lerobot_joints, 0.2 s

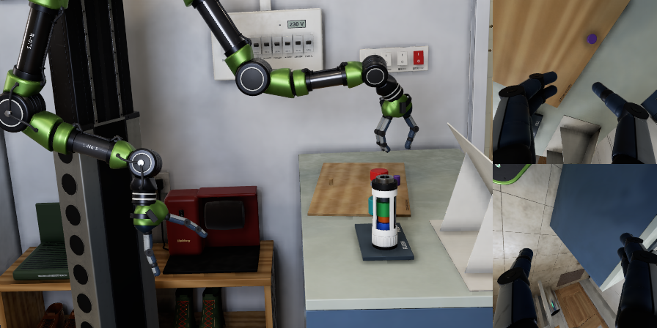R joints -25 -31 103 -17 -74 -21, 296 -145 878, 47 28 -83, 42 76 50, 126, tips 0 -75 146, 12 74 147, -12 74 147. L joints 26 23 74 -17 -61 -153, 601 501 1033, 0 -1 -100, 65 76 -1, 52, tips 0 35 145, 12 -34 147, -12 -34 146. Torso joints 840. Base. Camera 1343 -1286 1500, -57 78 -26, 82 57 -5
{"right_j1.pos": -25.4, "right_j2.pos": -31.0, "right_j3.pos": 103.0, "right_j4.pos": -17.1, "right_j5.pos": -74.5, "right_j6.pos": -21.4, "right_grip.pos": 100, "right_thumb_x.pos": 0.0, "right_thumb_y.pos": -74.9, "right_thumb_z.pos": 145.6, "right_index_x.pos": 11.5, "right_index_y.pos": 73.7, "right_index_z.pos": 146.7, "right_middle_x.pos": -11.5, "right_middle_y.pos": 73.7, "right_middle_z.pos": 146.7, "left_j1.pos": 25.6, "left_j2.pos": 22.9, "left_j3.pos": 74.4, "left_j4.pos": -17.0, "left_j5.pos": -61.2, "left_j6.pos": -152.7, "left_grip.pos": 42, "left_thumb_x.pos": 0.0, "left_thumb_y.pos": 35.2, "left_thumb_z.pos": 145.3, "left_index_x.pos": 11.5, "left_index_y.pos": -34.3, "left_index_z.pos": 146.6, "left_middle_x.pos": -11.5, "left_middle_y.pos": -34.3, "left_middle_z.pos": 146.4, "t1.pos": 840.1, "forward.pos": 0.0, "left.pos": 0.0, "turn_left.pos": 0.0}

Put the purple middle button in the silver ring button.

{"right_j1.pos": -25.4, "right_j2.pos": -31.0, "right_j3.pos": 103.0, "right_j4.pos": -17.1, "right_j5.pos": -74.5, "right_j6.pos": -21.3, "right_grip.pos": 100, "right_thumb_x.pos": 0.0, "right_thumb_y.pos": -74.8, "right_thumb_z.pos": 145.6, "right_index_x.pos": 11.5, "right_index_y.pos": 73.6, "right_index_z.pos": 146.8, "right_middle_x.pos": -11.5, "right_middle_y.pos": 73.6, "right_middle_z.pos": 146.7, "left_j1.pos": 31.9, "left_j2.pos": 25.0, "left_j3.pos": 65.4, "left_j4.pos": -14.4, "left_j5.pos": -52.8, "left_j6.pos": -157.0, "left_grip.pos": 42, "left_thumb_x.pos": 0.0, "left_thumb_y.pos": 35.4, "left_thumb_z.pos": 145.3, "left_index_x.pos": 11.5, "left_index_y.pos": -34.8, "left_index_z.pos": 146.6, "left_middle_x.pos": -11.5, "left_middle_y.pos": -34.1, "left_middle_z.pos": 146.5, "t1.pos": 840.1, "forward.pos": 0.0, "left.pos": 0.0, "turn_left.pos": 0.0}
